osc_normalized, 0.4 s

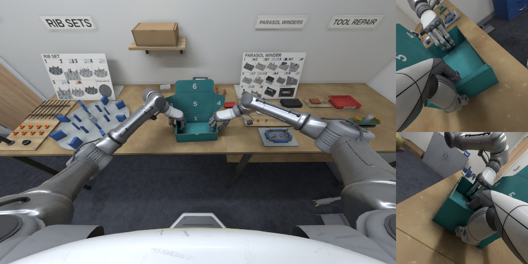R 622 -105 26, -1 27 -96, -3 96 27, 4, tips 18 43 132, 24 63 134, 7 64 134, -11 66 130. L 629 120 27, -1 8 -100, -11 99 8, 4, tips 17 -42 133, 25 -61 134, 6 -63 133, -11 -64 130. Base. Head 0 52. Camera 130 -1 623, 62 0 -79, 0 -100 0

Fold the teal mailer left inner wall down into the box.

[0.001, -0.012, 0.011, 0.245, 0.007, 0.002, 0.99, -0.008, 0.001, 0.003, 0.000, 0.000, 0.000, 0.000, 0.000, 0.000, 0.000, -0.011, -0.003, 0.000, 0.000, 0.000, 0.000, 0.000, 0.000, 0.99, 0.000, 0.001, 0.006, 0.000, 0.000, 0.000, 0.000, 0.000, 0.000, 0.000, 0.000, 0.000, 0.000, 0.000, 0.000, 0.000, 0.000]
